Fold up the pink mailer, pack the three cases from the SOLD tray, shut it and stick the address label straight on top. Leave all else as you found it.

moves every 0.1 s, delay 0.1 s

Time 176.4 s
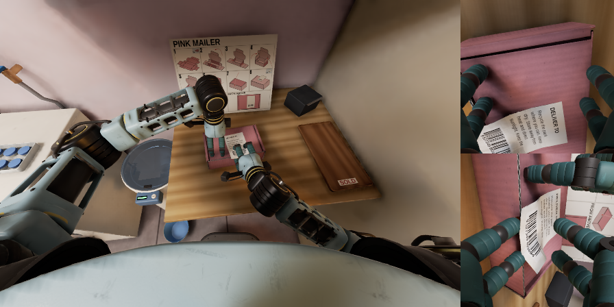C558 R512614317479553582488415551031t519476631i519523631m481523631r481481630e587614239 L490616332499599512496488599092t518554631i519446631m481445631r481554631e422574295 E500558

Rt499498500r500500501 Lm500502501
Rt499500500r500499501
Rt500502500r500498501
Rt501503500r500497501
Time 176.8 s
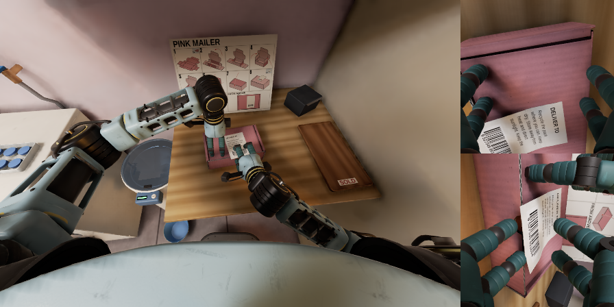C558 R512614317479553582487415551032t518474631i519523631m481523631r481481630e587614239 L490616333499599512496488599092t518554631i519446631m481445631r481554631e422574295 E500558

Rt501503499i500498500m500498500r500499500 Lm500502501
R500500500500501500500t500506499i500495500m500495500
R499501500499502500500t500506500 L499504499500500500500
R499503501499504499500i500495500m500495500 Lm500503501
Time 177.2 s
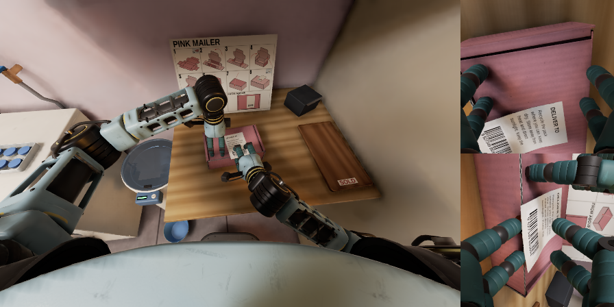C558 R512614317479553582487415551025t519479631i519521631m481520631r481480631e587614239 L490616333499599512496488599092t518554631i519446631m481445631r481554631e422574295 E500558

R498503502498505499500t500504500i500495500m500495500r500499500 L500504500499500500500
R498503502t500505500i500495500m500495500 L500504500
Rt500501500i500495500m500495500 L500505500499500501500
Ri500495500m500495500 L500505500499500501500
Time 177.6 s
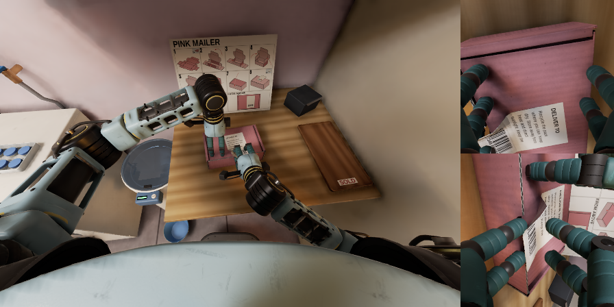C558 R512615317483554582489416553015t519484631i519515631m481515631r481481630e584615240 L490616333499600509496491599091t518554631i519446631m481446631r481554631e422574295 E500558

Ri500495500m500495500r500498501 L500505500499500500500
Ri500495500m500495500 L499505500499500500500m500503500
Ri500495500m500495500 L499505500499500500500
Ri500495500m500495500
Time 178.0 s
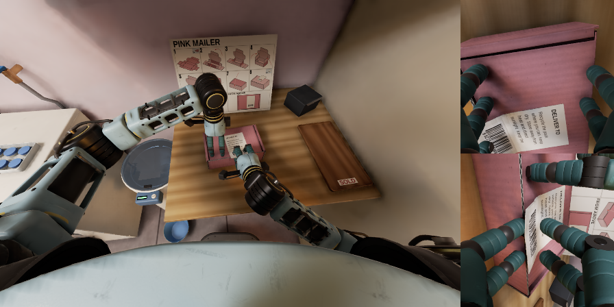C558 R512616317483555582489416553010t519483631i519510631m481509631r481479631e583615240 L490617333499600506496494600092t518554631i519446631m481446631r481554631e423574296 E500558

Ri500495500m500495500 L500504500499500500500
Rt500505498i500494497m500494497r500507498 L500504499
Rt500511496i500488493m500488493r500516495 L499505499499500500500
Rt500515493i500482488m500482488r500523490 Li500499501
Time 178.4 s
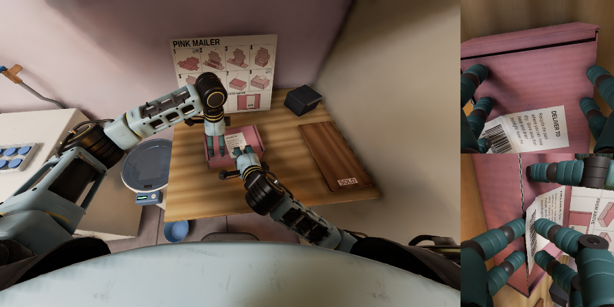C558 R512616317483555582489416553002t519485630i519504630m481503630r481481630e583615240 L490617333499600504496496600092t518554631i519446631m481446631r481554631e423575296 E500558

Rt500512495i500485491m500485491r500518492
Rt500512495r500515494 Lm500502501
Ri500485492m500486492 Li500499500m500501501
Lm500499500
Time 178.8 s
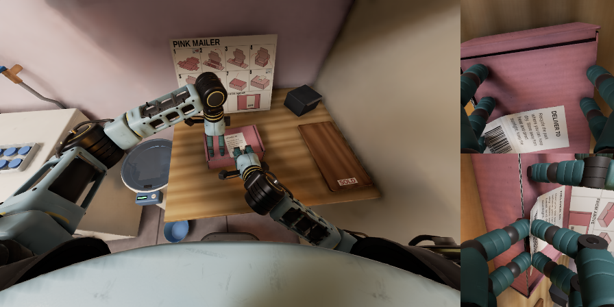C558 R512616318483554582489416553000t519489629i519501628m481500628r481488628e583615240 L490617333499600503496497600092t518554631i519446632m481448631r481554631e423575296 E500558

hold
hold
R500498500502500501500 Lm500498500
R499497501503500501500 Lr500501500
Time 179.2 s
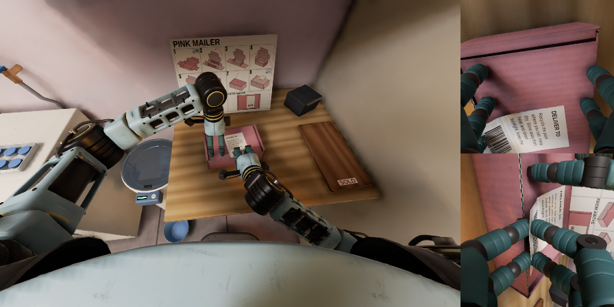C558 R512616318483554582489416553000t519489629i519500628m481500628r481488629e583615240 L490617333500600503496497600092t518554631i519446631m481447631r481554631e423575296 E500558

R499496503505500501500
R499495504506500501500 Lm500498500
R498495505507500501500
R498494506507500501500 Lm500497500
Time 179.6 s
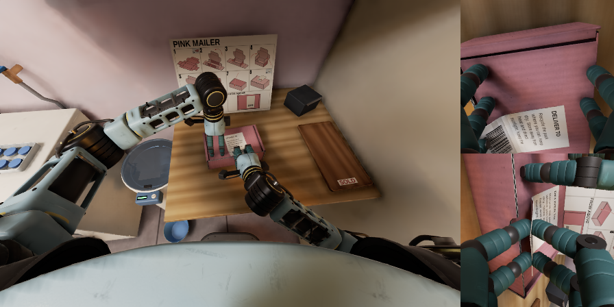C558 R511614318483550585490414549000t519489629i519500628m481500628r481489628e584615240 L490617333500600503496497600092t518554631i519446631m481447631r481554631e423575296 E500558

R498494506506500502500
R499493506506500502500 Li500500499
R499493506505500502500
R499493506505500501500i500484490m500485491r500512495 Lm500497499
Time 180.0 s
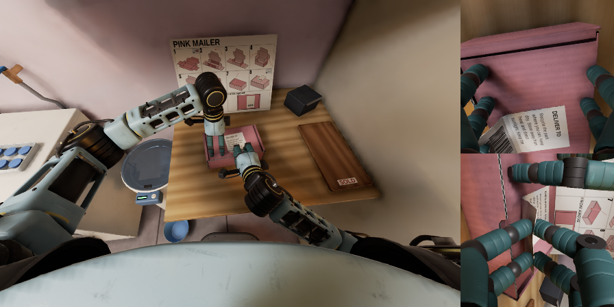C558 R511613320482545587491411545000t519489629i519501629m481501628r481489628e584615240 L490617333500600503496497600092t518554631i519446631m481447631r481554631e423575296 E500558

R499493506505501501500 Lm500496499
R499492506
R498492504503500501500 L500504499i500500501
R499492503 L500504499
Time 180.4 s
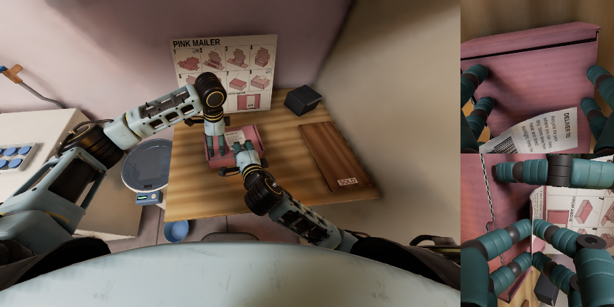C558 R511610322482541590492409540000t519490629i519501629m481500628r481489629e584615240 L490617333500600504496496600092t518554631i519446630m481446631r481554631e423575296 E500558

R499492502
R499492503502500500500
R499492503 Lm500500501
R499492503 Lt501500501m500502501
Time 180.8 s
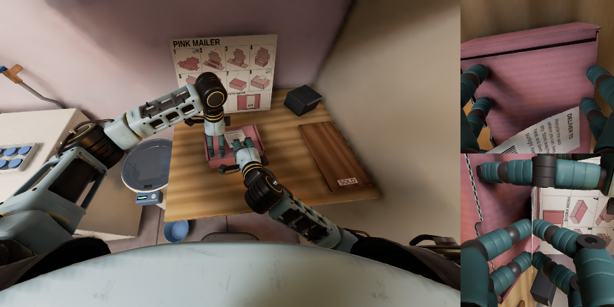C558 R511608323482540590492408539000t519490629i519501629m481500628r481489629e584615241 L490617333499600503496496600092t518554631i519446631m481444631r481554631e423575296 E500558

R499492502501500500500
R499492502501500501500 Lm500502500
R499493502
R499493503t500510496i500483489 Lt500497500i500507501m500507501r500493501
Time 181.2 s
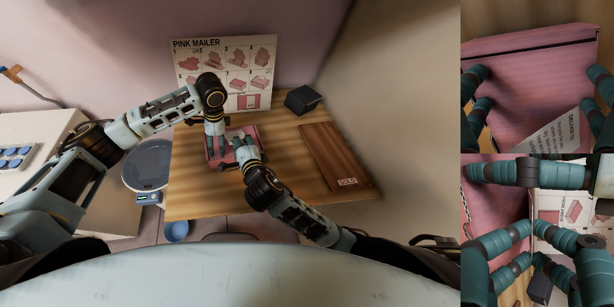C558 R510606324482538591493408537000t519490629i519501629m481500628r481489629e583615242 L490617333499600503496497600092t519554632i519446631m481444631r481554631e424575296 E500558

R499494502501500500500 Lt499492501i500514502m500514502r500485502
Lt499488501i500521501m500520502r500479501
Li500518501m500517501r500482501
Lt500494500i500509501m500510501r500492501
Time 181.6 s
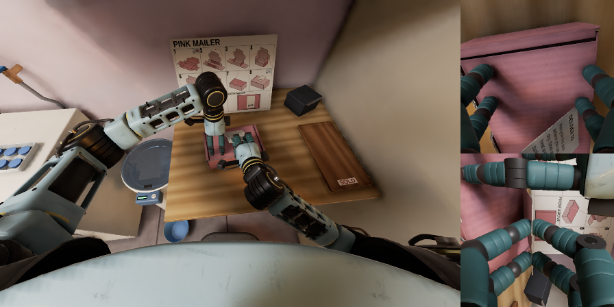C558 R510604324482537591493407537000t519490629i519501629m481500628r481489629e582615243 L490617333499600504496496600084t519551632i519451632m481450632r481549632e424574296 E500558

Lt500501499i500499500m500502500r500501500
Lt500504499i500496500m500497500r500505500
Lt500506499i500493499m500494499r500509499
R499502500499500500500e501499503 L500500500t500507499i500487498m500489498r500515498
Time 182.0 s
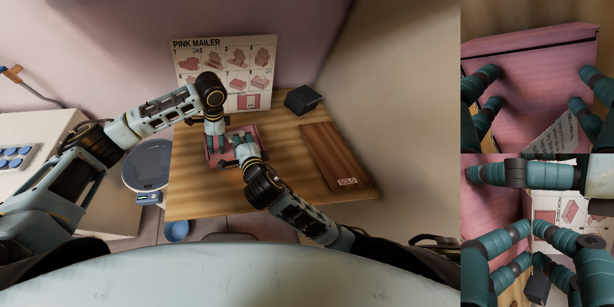C558 R510604325482537591493407536000t519490629i519501629m481500628r481489629e582615243 L490617333500600504496496600075t518548632i519457632m481455632r481541632e424574296 E500558

R498505500 L500493500i500485498m500488498r500518498
R498505499 L500492499t500503500r500517498
R498503498499500500500 Li500497500m500497500r500506499
Li500502500m500501500r500499500
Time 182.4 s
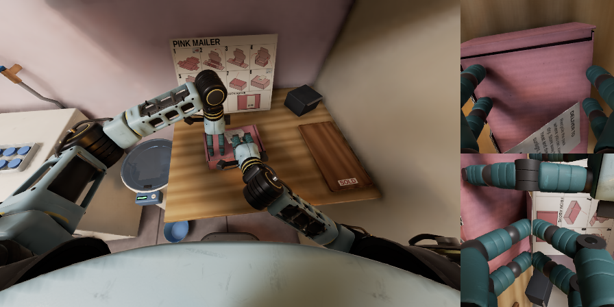C558 R510605324482538591493408537000t519490629i519501629m481500628r481489629e583615243 L490616333499600503496497600095t518554631i519443630m481444630r481558630e424574295 E500558

Li500503501r500496501
L500499499r500496501
hold
L500499500
